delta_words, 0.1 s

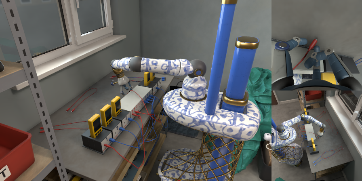R -81 714 1317, 34 94 -2, 52 -17 84, 26, tips 0 -37 142, -18 -10 95, -4 2 144. Base. Camera 1501, -2 47 88, 100 4 0

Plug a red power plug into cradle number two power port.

R left 1 up 1 away 1 open 1t500499500i500500501m500499499 B500500500
